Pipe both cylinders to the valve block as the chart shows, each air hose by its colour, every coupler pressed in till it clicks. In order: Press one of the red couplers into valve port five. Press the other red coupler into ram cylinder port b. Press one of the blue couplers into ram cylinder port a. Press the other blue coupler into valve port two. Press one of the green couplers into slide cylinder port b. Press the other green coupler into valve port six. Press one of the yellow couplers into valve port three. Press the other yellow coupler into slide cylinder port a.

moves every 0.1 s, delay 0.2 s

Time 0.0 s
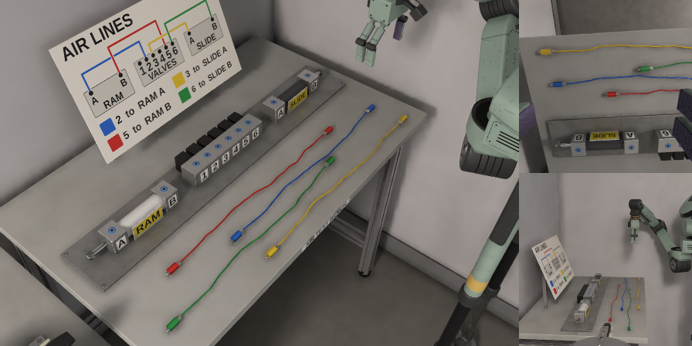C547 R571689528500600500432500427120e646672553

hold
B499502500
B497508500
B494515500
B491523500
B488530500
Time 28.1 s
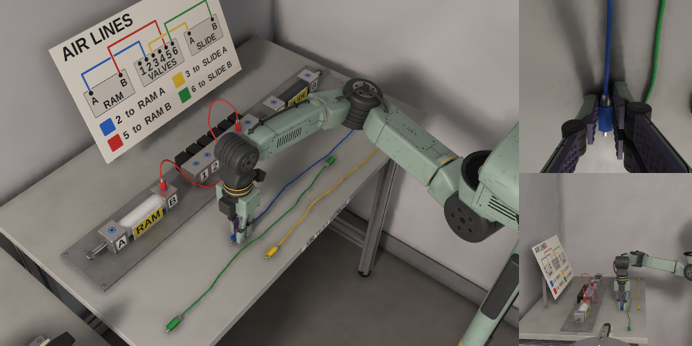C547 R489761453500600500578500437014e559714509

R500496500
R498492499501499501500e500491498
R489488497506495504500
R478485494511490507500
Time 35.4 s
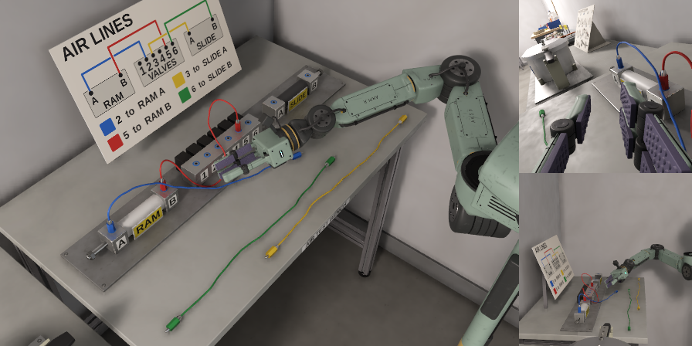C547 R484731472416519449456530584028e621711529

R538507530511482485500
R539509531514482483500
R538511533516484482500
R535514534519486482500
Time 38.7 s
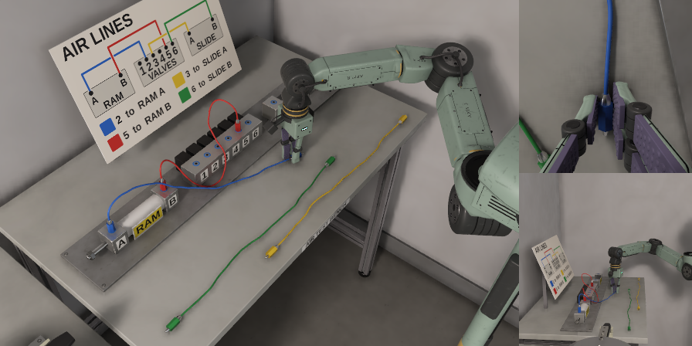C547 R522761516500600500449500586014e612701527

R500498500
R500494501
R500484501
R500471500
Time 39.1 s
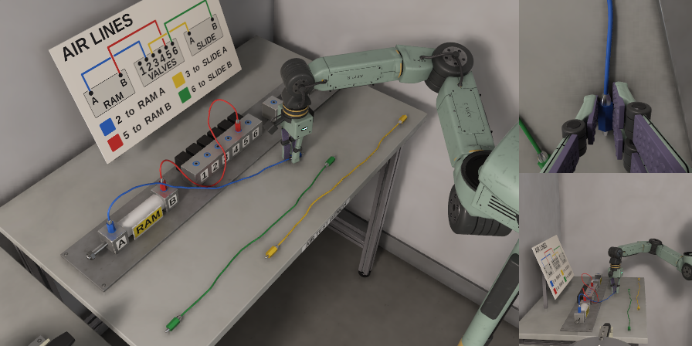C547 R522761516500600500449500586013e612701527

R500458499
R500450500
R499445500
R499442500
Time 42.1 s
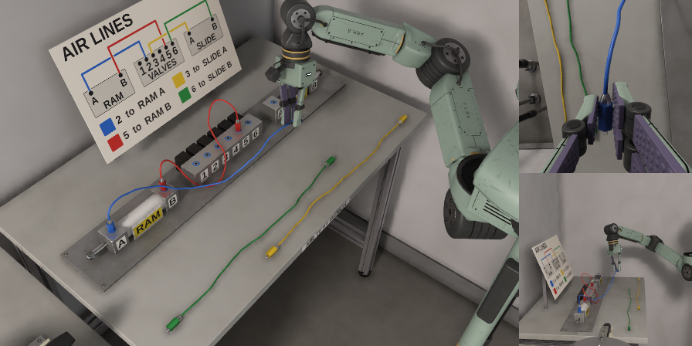C547 R521724508500595468432523570013e606696523

R501510481471501496500e496535508
R500510482473506496500e505536507
R499508482474512497500
R497507483476516498500
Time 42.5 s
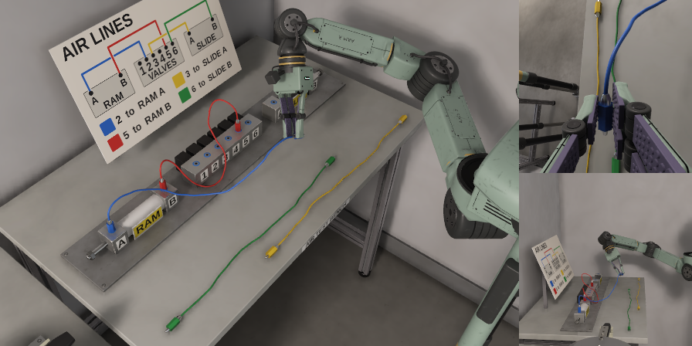C547 R522728500505574433429550550013e604708526

R495506485479520499500
R493505486481522499500
R492502488484524501500
R491501489485526503500
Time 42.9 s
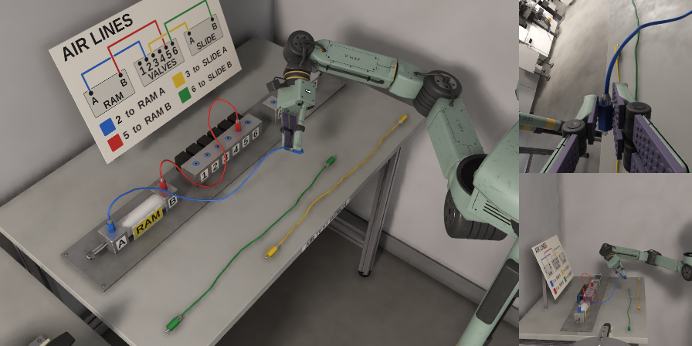C547 R520731493490547412441568543013e612723528

R490499490488528504500e547522492
R489498491490528504500
R487497493492528505500
R484497496493528506500
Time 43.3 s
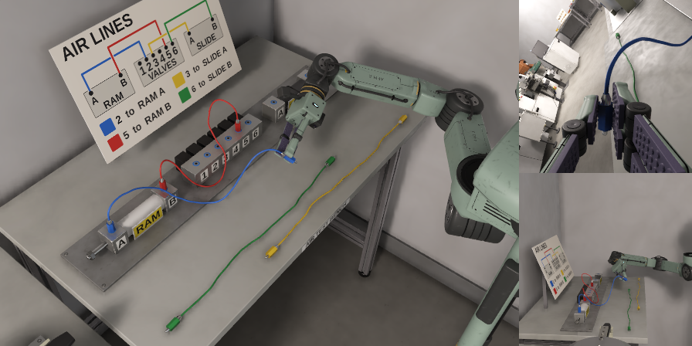C547 R516732488457526413454576546013e630735526

R482497499495529507500
R481498501498529507500
R481498503500527507500
R481498505502525507500
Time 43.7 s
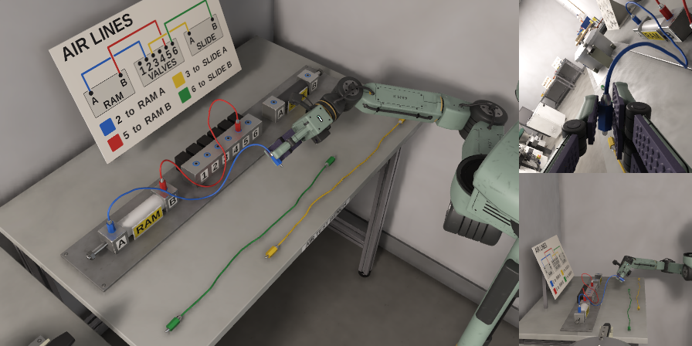C547 R510730486426514435468579553013e644740521

R482499506504523506500
R483499505505522506500
R483500505506521505500
R483501506507520505500
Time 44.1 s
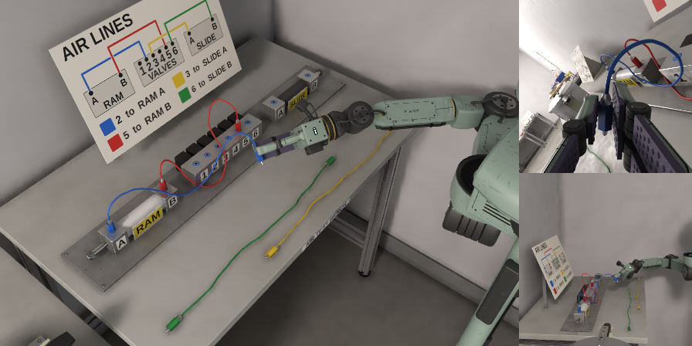C547 R502730488406506465482576563013e649729520

R481501508510521504500e458434499
R481501509512521503500e451451499
R478502510514523502500e445471503
R477504511516523500500e445496507
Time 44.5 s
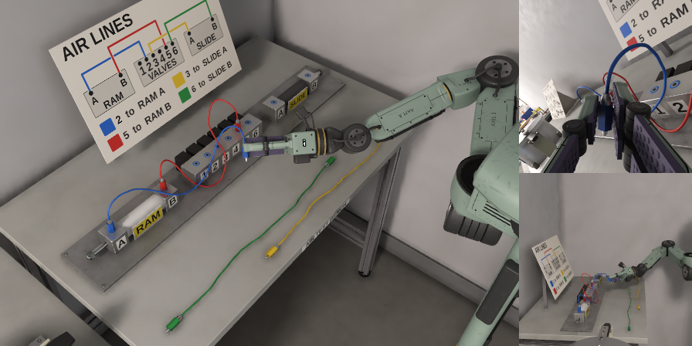C547 R494730490400501494496568573013e638703521

R476506512519524497500e442512509
R476507511520522495500e440512504
R477508510521521493500e440508499
R476509511521520491500e443508496
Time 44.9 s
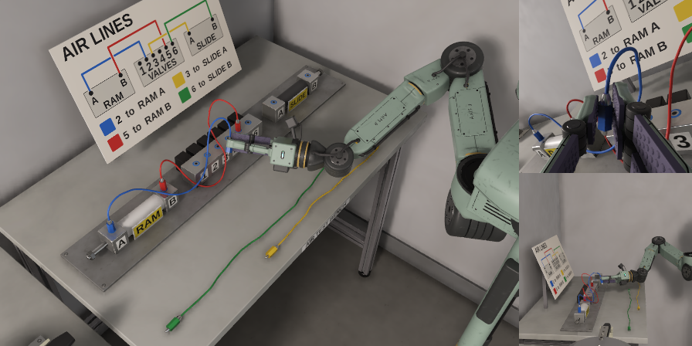C547 R485732495403499526522551583013e616699524

R477509511520518489500
R478509511520517487500
R483506508516514488500e461498488
R489505505510509491500e477511495
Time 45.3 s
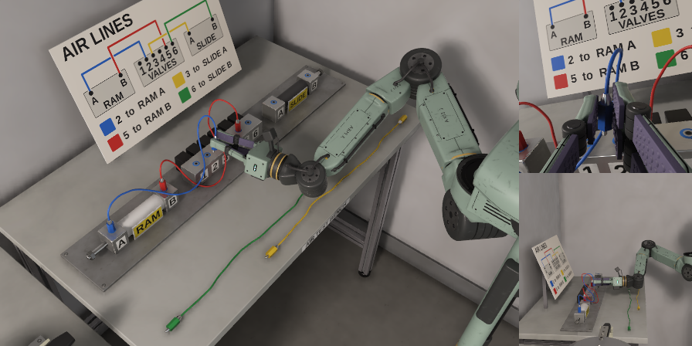C547 R476736500414499551550522584013e593702522

R494503503506505495500e488512499
Re496504500
hold
hold
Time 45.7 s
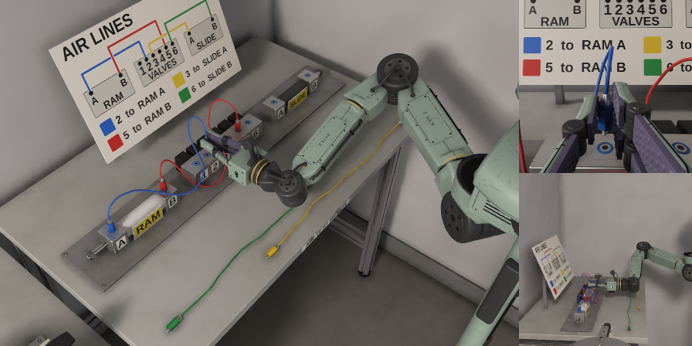C547 R470738503423500563563500577013e581704519

hold
hold
R500505500
R500511500
R500513500
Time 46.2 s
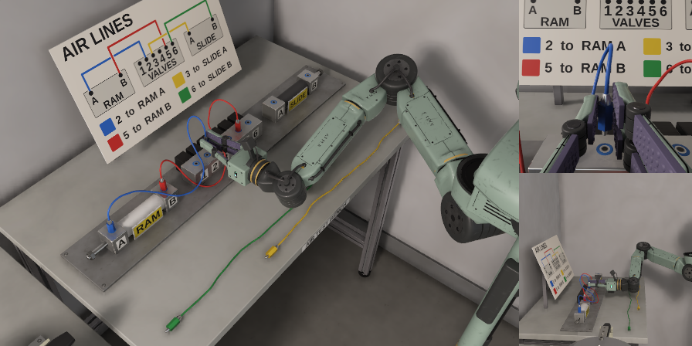C547 R470738503423500563563500577013e581704519

R500512500
R500510500
R499510500
R499512500
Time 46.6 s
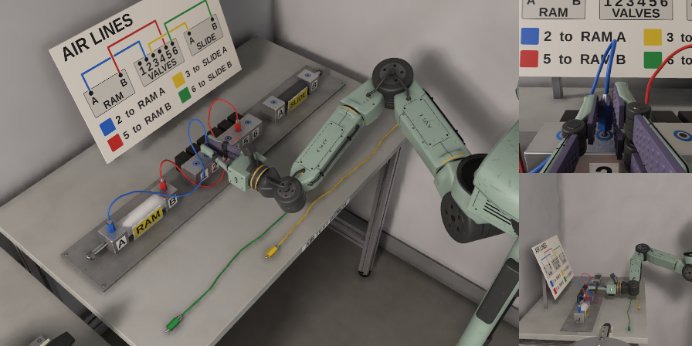C547 R470743503423499563563500577013e580707519

R499514500
hold
hold
R499502501
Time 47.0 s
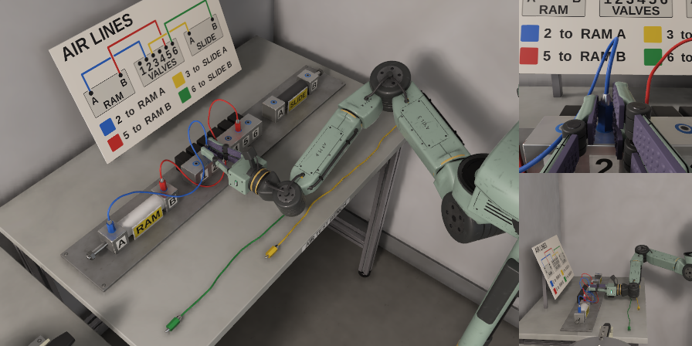C547 R470745503423498563563500577013e578709519

R499497501
R499496500
hold
hold
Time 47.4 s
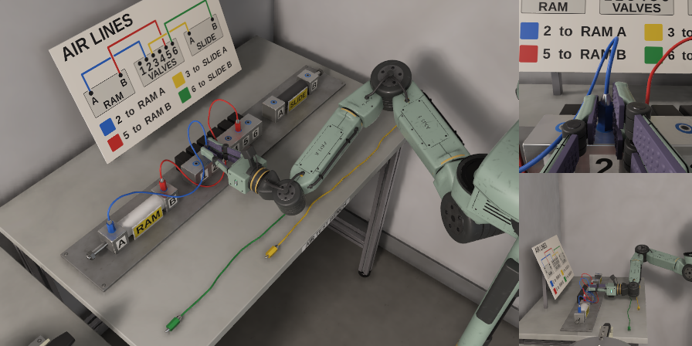C547 R470745503423500563563500577013e579708519

R500499500500500500500
hold
hold
hold
R500500500500500501515
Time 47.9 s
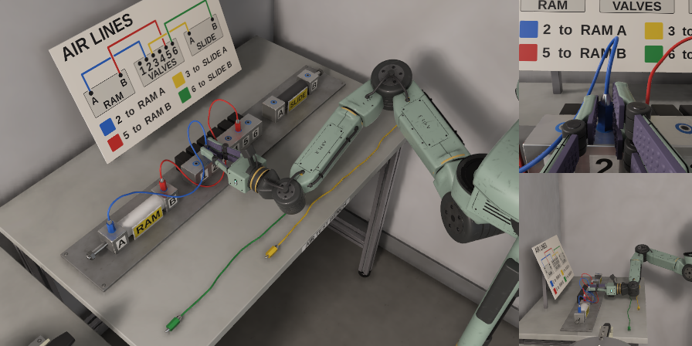C547 R470745503423501563563500577013e579708519

hold
R501501500500500500500
R501501500
hold
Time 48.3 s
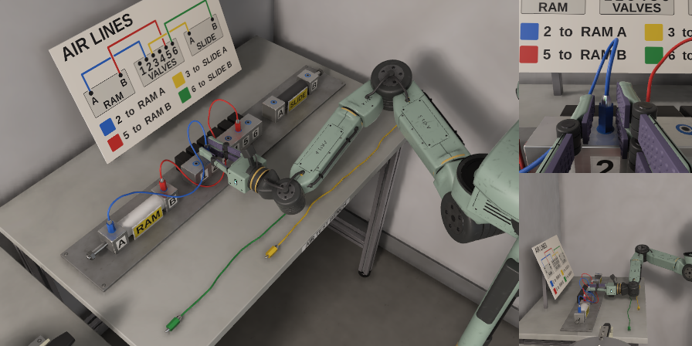C547 R470745503423500563563500577024e579708519

hold
R503499498
R510495492500500501500
R518490490501496501500
R523487495503488502500
